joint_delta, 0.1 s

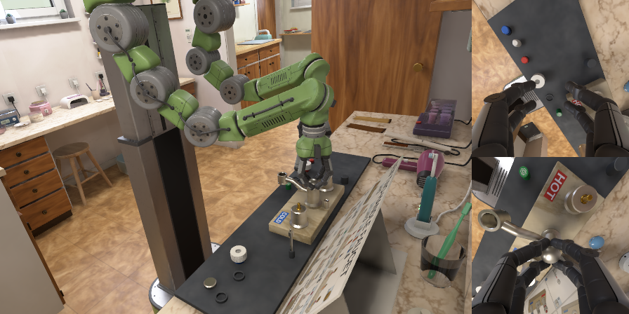R joints -24 20 15 75 124 143 114, 523 -2 118, -1 0 -100, 83 56 -1, 0, tips 19 -7 145, 18 8 145, -18 9 145, -18 -7 146. L joints 3 -27 66 72 123 144 -91, 437 220 141, 0 0 -100, 86 -51 0, 46, tips 19 31 147, 18 -31 147, -18 -31 147, -18 31 147. Torso joints 789. Base. Camera 816 -739 593, -54 72 -43, 82 56 -10

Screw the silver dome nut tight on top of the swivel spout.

R500501493512495504582500t499510495i500482491m500482491r500518491 L500499500501500500500501t500501500i500499499m500499499r500500500 B500500500
